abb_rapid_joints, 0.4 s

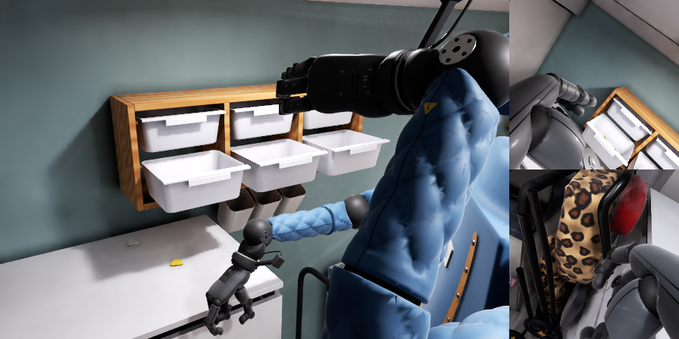R joints 51 19 -58 76 60 -58 3, 544 -23 1200, -14 15 -98, 73 68 0, 28, tips 17 16 108, 27 77 109, 6 44 75, -13 40 67. L joints 80 35 -13 133 75 -93 118, 348 113 1761, 16 -95 -27, -99 -16 -2, 96, tips 17 13 122, 29 -106 124, 6 -107 125, -18 -107 121. Torso joints 721. Camera 317 676 1827, 22 -92 -32, -97 -24 0
T_ROB_R: MoveAbsJ [51.2,18.5,-58.2,75.5,60.3,-57.6,3.1], vmax, fine, tool0;
T_ROB_R: g_MoveTo 27.7;
T_ROB_R: Set_thumb [17.4,15.9,107.8];
T_ROB_R: Set_index [26.7,76.5,108.9];
T_ROB_R: Set_middle [5.6,43.7,74.5];
T_ROB_R: Set_ring [-13.1,40.3,66.5];
T_ROB_L: MoveAbsJ [80.5,35.3,-12.9,133.4,75.1,-93.1,117.6], vmax, fine, tool0;
T_ROB_L: g_MoveTo 96.0;
T_ROB_L: Set_thumb [16.8,12.6,122.0];
T_ROB_L: Set_index [29.1,-105.9,123.5];
T_ROB_L: Set_middle [5.6,-106.9,124.6];
T_ROB_L: Set_ring [-18.0,-107.0,121.0];
Set_torso [721.1];

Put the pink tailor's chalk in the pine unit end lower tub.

T_ROB_R: MoveAbsJ [48.9,28.7,-53.5,88.8,55.8,-59.8,16.1], vmax, fine, tool0;
T_ROB_R: g_MoveTo 28.5;
T_ROB_R: Set_thumb [17.3,15.1,107.7];
T_ROB_R: Set_index [27.3,76.6,109.0];
T_ROB_R: Set_ring [-13.1,40.3,65.8];
T_ROB_L: MoveAbsJ [80.4,35.3,-12.9,133.4,75.1,-93.1,117.5], vmax, fine, tool0;
